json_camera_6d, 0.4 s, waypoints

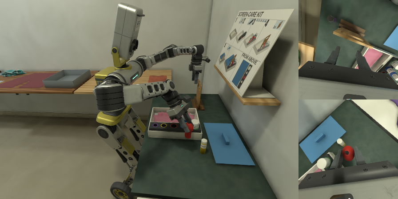R 182 127 696, 50 86 8, -61 42 -67, 34. L 318 -133 1063, 5 87 49, 2 49 -87, 51. Base. Camera 619, -6 -87 -49
{"right": {"position": [0.182, 0.127, 0.696], "rotation": [0.611, -0.288, -0.737, -0.612, 0.418, -0.671], "gripper": 0.034}, "left": {"position": [0.318, -0.133, 1.063], "rotation": [0.998, -0.057, -0.009, 0.020, 0.490, -0.871], "gripper": 0.051}, "base": [0.000, 0.000, 0.000]}

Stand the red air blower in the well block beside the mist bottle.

{"right": {"position": [0.130, 0.075, 0.808], "rotation": [0.615, -0.283, -0.736, -0.613, 0.415, -0.672], "gripper": 0.031}, "left": {"position": [0.318, -0.133, 1.063], "rotation": [0.998, -0.057, -0.009, 0.020, 0.490, -0.871], "gripper": 0.051}, "base": [0.000, 0.000, 0.000]}
